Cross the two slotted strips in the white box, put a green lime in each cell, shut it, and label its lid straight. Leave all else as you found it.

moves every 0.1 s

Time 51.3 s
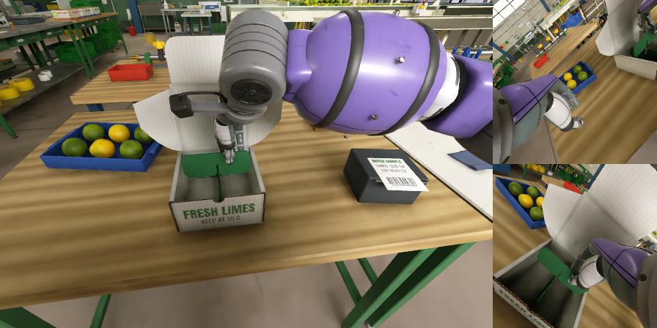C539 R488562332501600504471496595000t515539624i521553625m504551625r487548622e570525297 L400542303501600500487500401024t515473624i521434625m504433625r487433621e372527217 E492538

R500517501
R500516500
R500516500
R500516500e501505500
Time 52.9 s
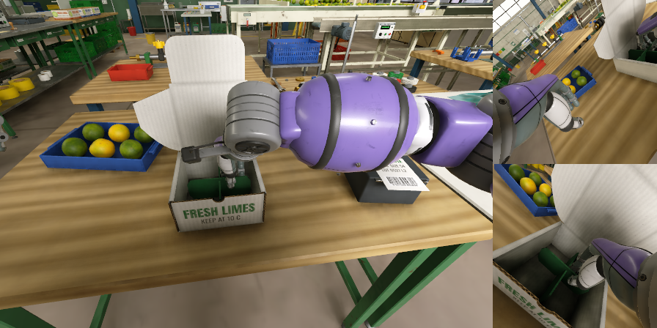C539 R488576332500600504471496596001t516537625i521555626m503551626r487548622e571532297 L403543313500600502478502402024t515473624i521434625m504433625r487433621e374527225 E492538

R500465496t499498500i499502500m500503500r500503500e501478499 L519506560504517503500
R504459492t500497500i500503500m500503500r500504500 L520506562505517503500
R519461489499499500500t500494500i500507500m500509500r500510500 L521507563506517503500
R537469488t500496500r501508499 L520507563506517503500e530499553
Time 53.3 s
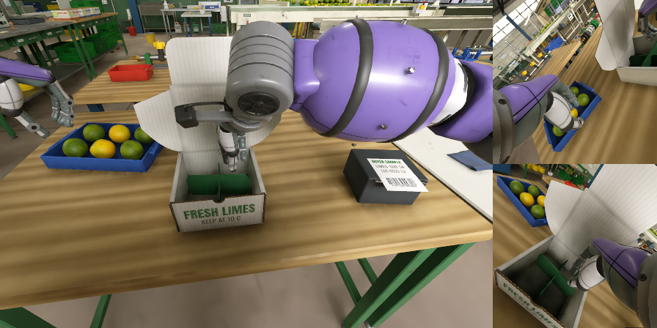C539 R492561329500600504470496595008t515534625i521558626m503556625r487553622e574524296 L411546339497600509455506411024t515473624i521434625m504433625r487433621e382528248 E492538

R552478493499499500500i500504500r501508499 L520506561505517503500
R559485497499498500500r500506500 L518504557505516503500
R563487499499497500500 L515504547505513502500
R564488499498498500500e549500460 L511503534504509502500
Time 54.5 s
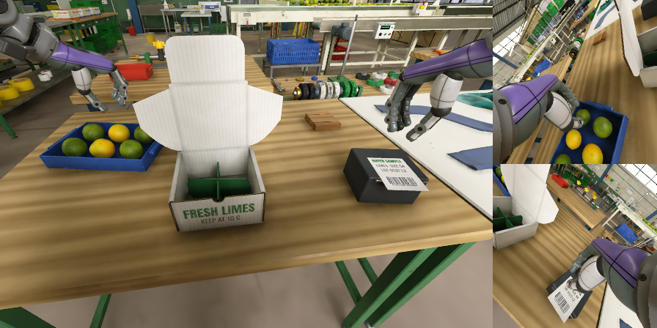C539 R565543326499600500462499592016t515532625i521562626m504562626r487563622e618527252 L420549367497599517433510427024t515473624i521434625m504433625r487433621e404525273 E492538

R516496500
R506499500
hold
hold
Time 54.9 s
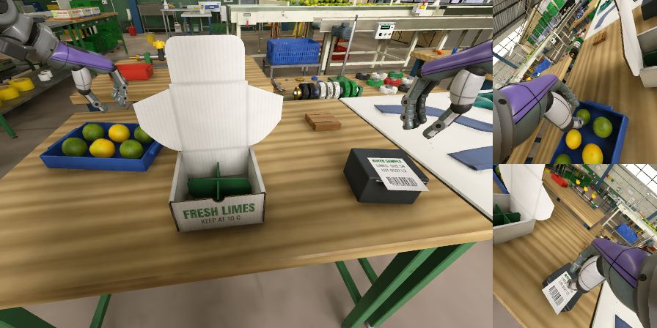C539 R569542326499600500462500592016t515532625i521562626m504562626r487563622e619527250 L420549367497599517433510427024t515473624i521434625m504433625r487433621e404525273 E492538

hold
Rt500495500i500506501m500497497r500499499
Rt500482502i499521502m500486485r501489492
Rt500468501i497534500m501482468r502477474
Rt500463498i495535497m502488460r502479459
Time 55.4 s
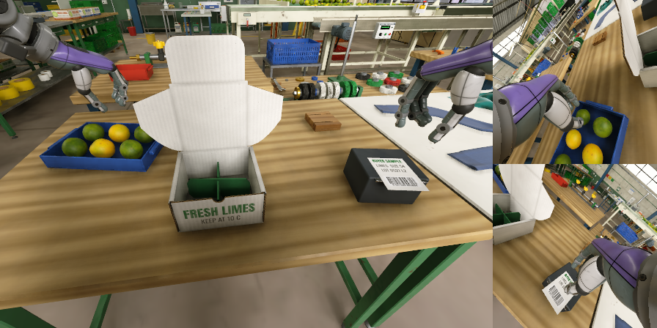C539 R569542326500600500462500592035t515515627i520582628m505548609r489550612e619527250 L420549367497599517433510427024t515473624i521434625m504433625r487433621e404525273 E492538

Rt500473496i495523496m501495469r502489456
Ri497511497r501500471
Rm500498493r500502488
Rm500500495r500501496
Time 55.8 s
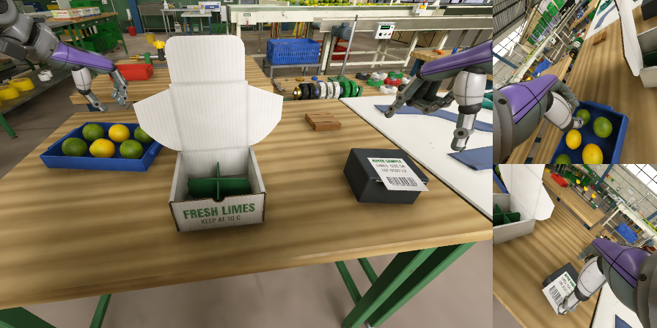C539 R569542326500600500462500592070t515489623i515605624m506543579r490540568e619527250 L420549367497599517433510427024t515473624i521434625m504433625r487433621e404525273 E492538

Rt500499500
hold
Li500499500
Lt500506501i499492502m500505497r501502499
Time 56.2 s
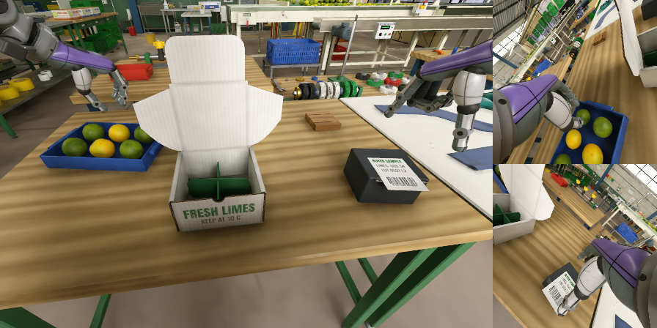C539 R569542326500600500462500592072t515488623i515606624m506543575r490541566e619527250 L420549367497599517433510427024t515473624i521434625m504433625r487433621e404525273 E492538

Lt500519502i498479502m501518482r501515490
Lt500531500i495471500m502521467r502525473
Lt501532498i495470497m502516458r502524455
Lt500523497m501505468r502511458
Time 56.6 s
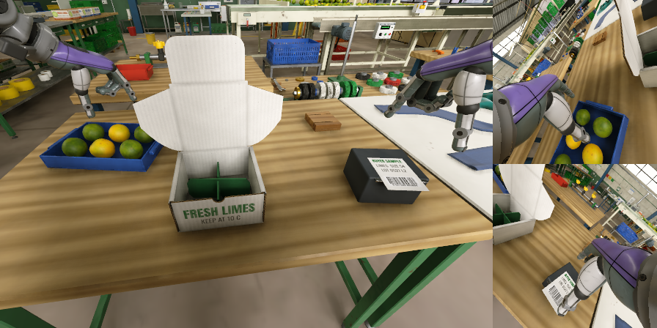C539 R569542326500600500462500592072t515488623i515606624m506543575r490541566e619527250 L420549367497599517433510427062t515505625i516399625m506456585r490461584e404525273 E492538

Lm500501483
Lt500504499m500500494r500499490
Lr500500496
Lr500500498
hold
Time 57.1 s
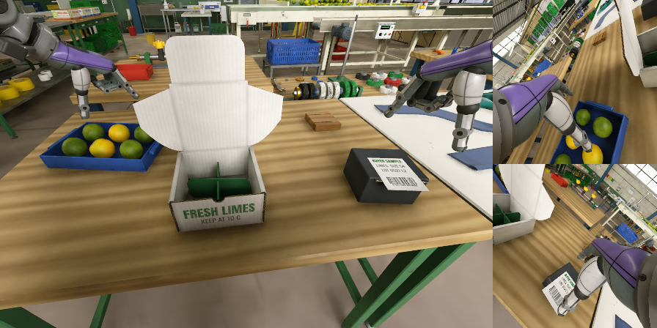C539 R569542326500600500462500592072t515488623i515606624m506543575r490541566e619527250 L420549367497599517433510427071t515512623i515396624m506456575r490460566e404525273 E492538

L500505500t500495501i500505501
L500514501t500489501i500511501
L499524501t500488501i500512501
L500532501501500501500t500487500i500508499
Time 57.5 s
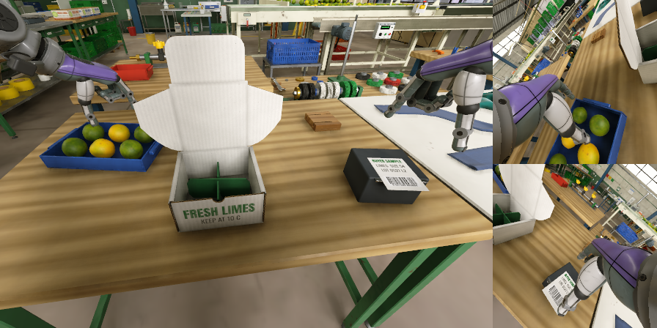C539 R569542326500600500462500592072t515488623i515606624m506543575r490541566e619527250 L420556367497599517433510427053t515501624i516408626m506456575r490460566e403528273 E492538

L500533500t500492500i500505499
L500529500t500497500i499500500m500500499r500500499e494512494
L499518500t500497500i500502500r499500500e497506497
R500500500 L500508500i500503500r500500499
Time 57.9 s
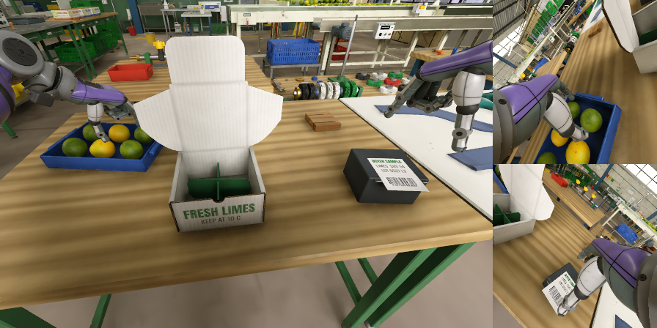C539 R569543326500600500462500592072t515488623i515606624m506543575r490541566e619527250 L420566367496598518432510427046t515495624i515411625m506456574r490460566e401534271 E492538

Lm500500499
Lt500498500m500500501r500500501
Lt500498500i500502500m501500500r500500501
L500506500t500499500i500501500m500500501
L500518501
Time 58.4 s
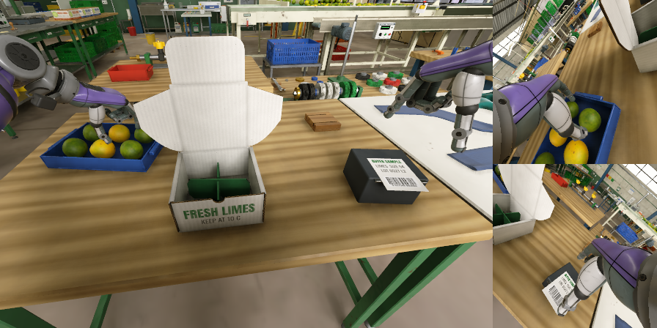C539 R569543326500600500462500592072t515488623i515606624m506543575r490541566e619527250 L420567367496598518432510427042t515492624i515414625m506456574r490460566e401535271 E492538

L500527502
L500529503
L500522502
L500511501
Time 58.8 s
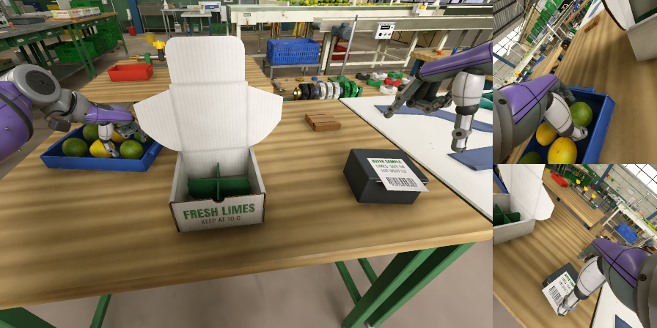C539 R569543326500600500462500592072t515488623i515606624m506543575r490541566e619527250 L420579368496598517432510427042t515492624i515414625m506456574r490460566e402540271 E492538

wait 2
Lt500498500i500503500
Lt500495500i500505500
Li500505500
Lt500495500i500505500
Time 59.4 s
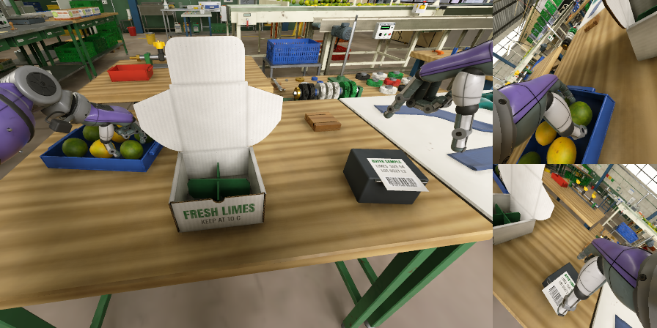C539 R569543326500600500462500592072t515488623i515606624m506543575r490541566e619527250 L420579368496598518432510427036t515489624i515419625m506456574r490460566e402541271 E492538

Li500505500
Lt500497500i500505500
Lt500499500i500501500
Lt500495500i500505500m500500499r500500499
Lt500490499i500509499m500500497r500500497
Lt501489499i501511499
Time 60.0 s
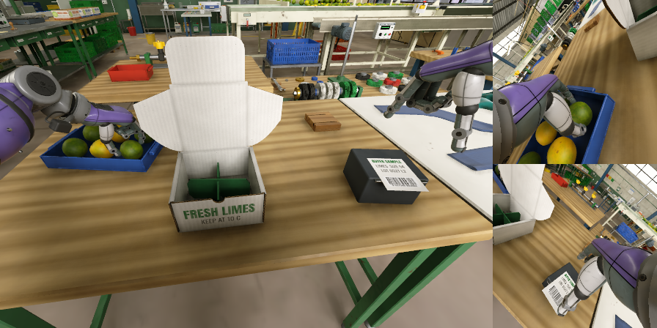C539 R569543326500600500462500592072t515488623i515606624m506543575r490541566e619527250 L420579368496598518432510427031t515486624i515422625m506456573r490460565e402541271 E492538

L500499500t500487498i501512498m500500497r500500497
L500489500i501513498m500500497r500500497
L500476499m500500497
L502460495m500500497r500500497
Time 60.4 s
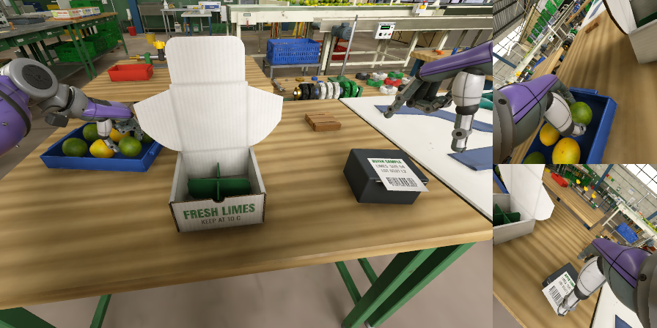C539 R569543326500600500462500592072t515488623i515606624m506543575r490541566e619527250 L420574368496598518432510427030t515485624i515423625m506456569r490460561e402539271 E492538

L504450488500499500500e489476492
L510457472t501488499m500500497r500499497
L515473455501498500500
L519486445501497499500m500500497r500499498
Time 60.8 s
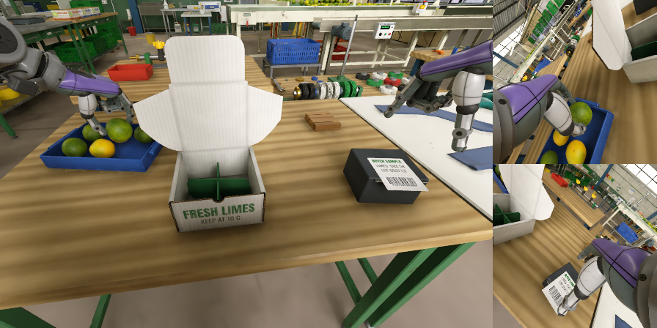C539 R569542326499600500462500592072t515488623i515606624m506543575r490541566e619527250 L423557357495598518434511426030t515485624i515423625m506456566r490459558e392532263 E492538

L522492440501497499500
L525495439501497500500m500499498r500499498e474498460
L529494442501497500500e480495465
L539494456501496499500e490494482
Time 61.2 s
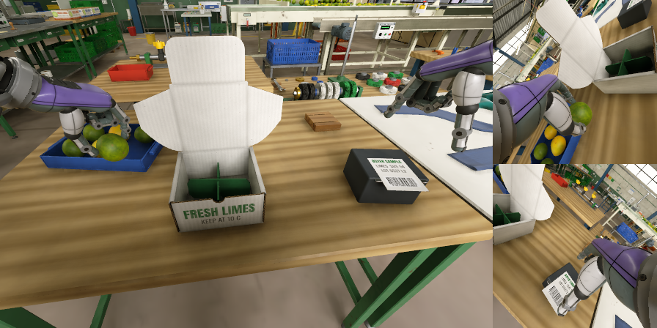C539 R569542326499600500462500592072t515488623i515606624m506543575r490541566e619527250 L432555335494598521437512423030t515485624i515423625m506456564r490458556e381532246 E492538

L550495472501496499500
L559497492501497499500
L562499507501498500500
L562501515
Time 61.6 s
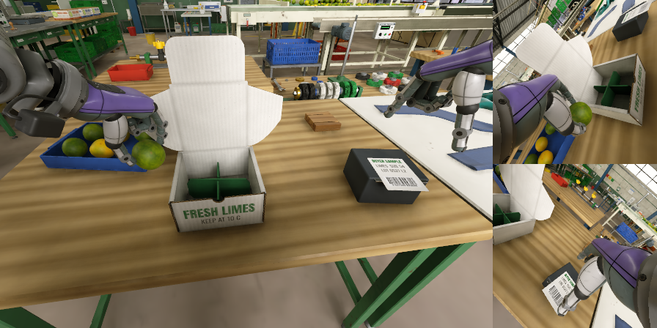C539 R569542326500600500462500592072t515488623i515606624m506543575r490541566e619527250 L457553327493597523442515420030t515485624i515423625m506455564r490458556e386530255 E492538

L560500518500499499500e540494546
L559500520e541493541
L555501519501499500500
L546501515
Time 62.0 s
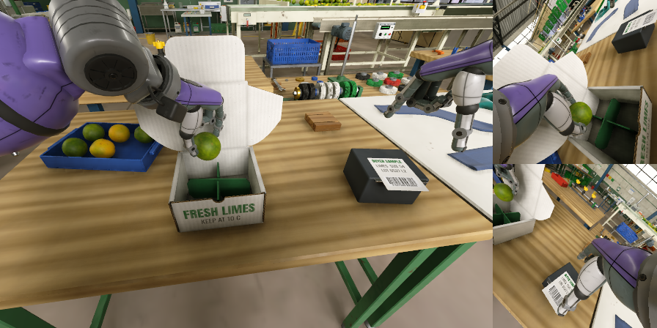C539 R569542326500600500462500592072t515488623i515606624m506543575r490541566e619527250 L481553334493597522443515419030t515485624i515423625m506455564r490458556e404528273 E492538

L534500511
L517500506
hold
L500500500t499488498i502512498m500500499r500499500
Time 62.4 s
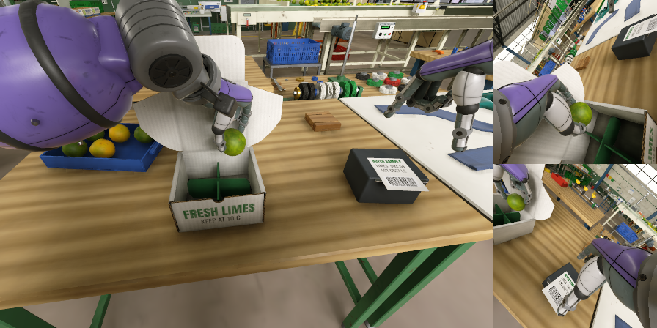C539 R569542326500600500462500592072t515488623i515606624m506543575r490541566e619527250 L491553337493597523443515419030t515485624i515423625m506455564r490458556e412527278 E492538

hold
L500500501
L499506506501500500500
L499514511
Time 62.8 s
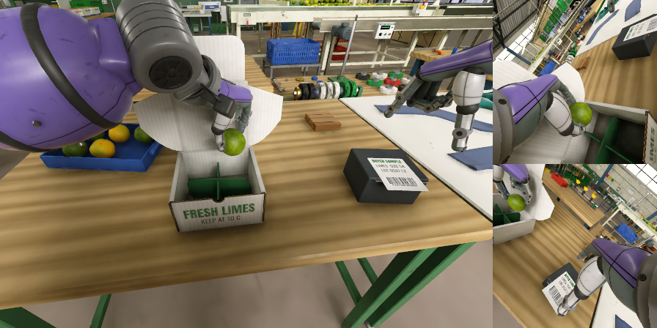C539 R569542326500600500462500592072t515488623i515606624m506543575r490541566e619527250 L491554338493597524443516419030t514485624i516424625m506455563r490457556e412528279 E492538

L499522512
L499527510t502488498
L499530506e499514499
L500531502e499514499
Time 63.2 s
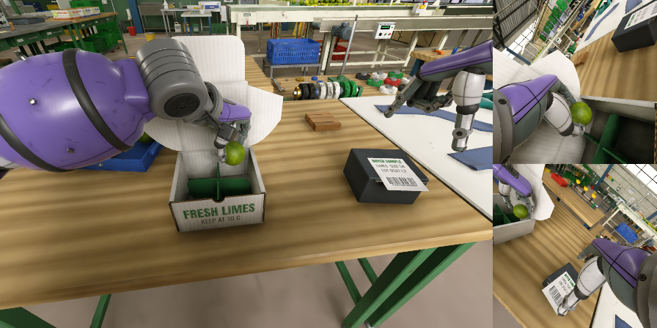C539 R569542326500600500462500592072t515488623i515606624m506543575r490541566e619527250 L490565342493597524443516419030t514485624i516424625m506455563r490457556e413534279 E492538

L500529500e498515498
L500526500e498514498
L500520500
L500515499
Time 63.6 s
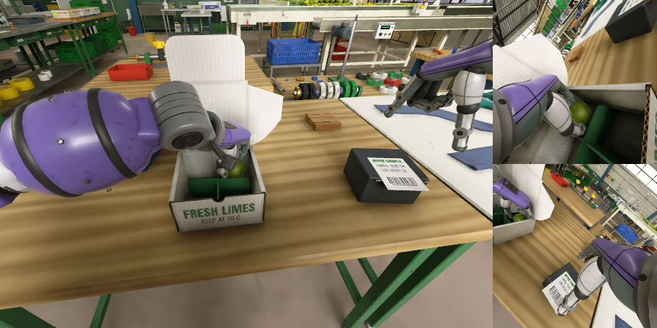C539 R569542326500600500462500592072t515488623i515606624m506543575r490541566e619527250 L490576343493597524443516419030t515485624i516424625m506455563r490457556e412539278 E492538

L500508499
L500503500
hold
hold
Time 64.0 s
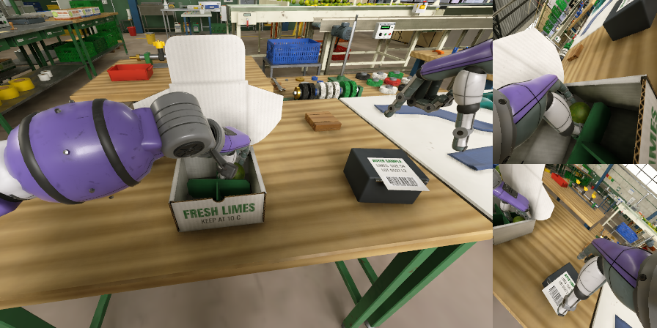C539 R569542326500600500462500592072t515488623i515606624m506543575r490541566e619527250 L490578343493597524443516419030t515485624i516424625m506455563r490457556e412541278 E492538

Lt501490499i500509499
L500501500t500496500i500504500
Lt500501500i500499500
L500498500t500501500
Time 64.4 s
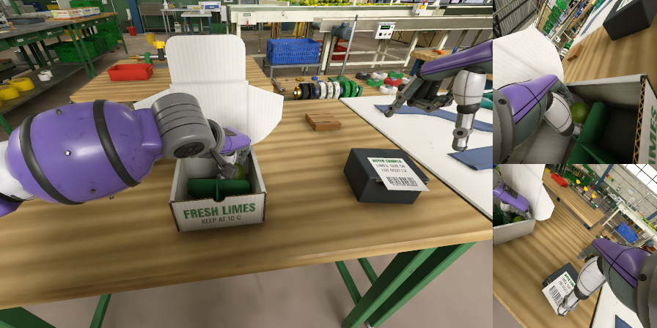C539 R569542326500600500462500592072t515488623i515606624m506543575r490541566e619527250 L490579343493597524443516419032t515486624i515422625m506455563r490457556e412541278 E492538

L500488500t500502500i500498500
L501476499t500502500i500498500
L501464495t500501500
L499459489e496476499
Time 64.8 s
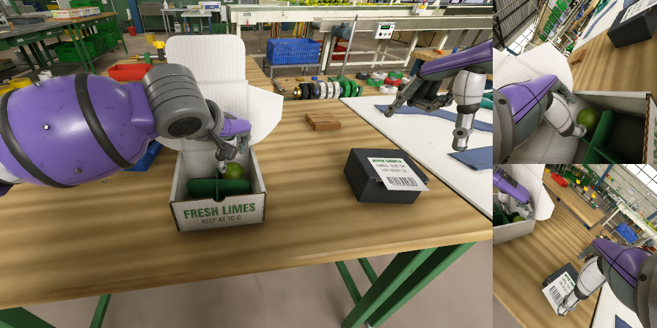C539 R569542326500600500462500592072t515488623i515606624m506543575r490541566e619527250 L490567341494597524443516419035t515488624i515421625m506455563r490457556e412537278 E492538

L485462480501500500500i500499500m500501505r500502504
L469471473502500500500m500502507r500501505
L452482474502500500500i500499500m500501509r500501505
L442489479503499500500m500500506r500501506e452498458
